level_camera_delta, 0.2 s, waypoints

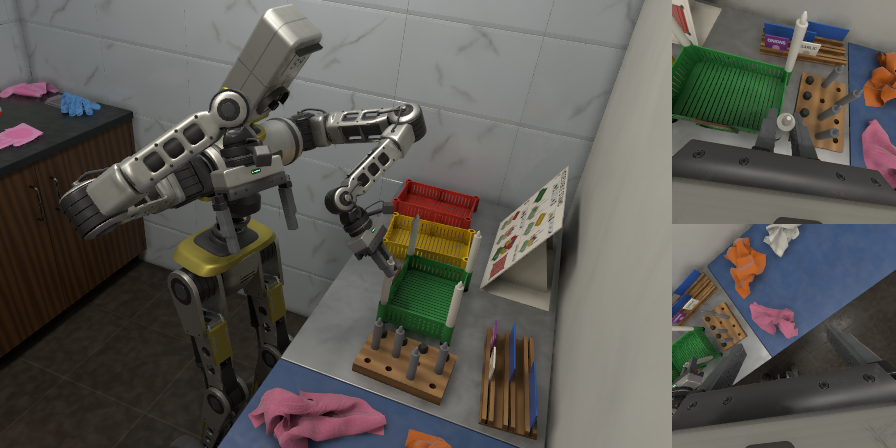R -78 495 761, 29 91 -30, -72 0 -69, 110. L 199 761 1055, 65 71 -26, -38 0 -93, 19. Base. Camera 936, 4 52 85, 100 -9 0

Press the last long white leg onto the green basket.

R500500500 L500505500500500500481
